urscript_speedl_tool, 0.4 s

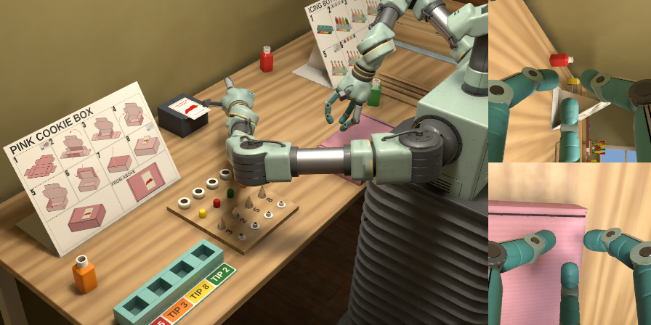R 276 963 1517, -30 95 -1, -41 -12 91, 30, tips 0 -23 147, 20 12 147, -19 11 147. L -22 961 1684, -11 15 98, -41 -91 10, 23, tips 0 19 147, 17 -10 146, -17 -10 146. Base. Camera 1123, 1 59 81, 100 -1 0

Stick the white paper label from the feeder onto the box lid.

speedl(in_tool([0.000, 0.000, 0.000, 0.00, 0.00, 0.00]), a=5) # right
rq_move(202) # right
set_thumb([0.000, 0.000, 0.000]) # right
set_index([0.000, 0.000, 0.000]) # right
set_middle([0.000, 0.000, 0.000]) # right
speedl(in_tool([0.116, -0.024, -0.044, -0.13, 0.51, 0.37]), a=5) # left
rq_move(213) # left
set_thumb([0.000, 0.000, 0.000]) # left
set_index([0.000, 0.000, 0.000]) # left
set_middle([0.000, 0.000, 0.000]) # left
set_base([0.000, 0.000, 0.000])
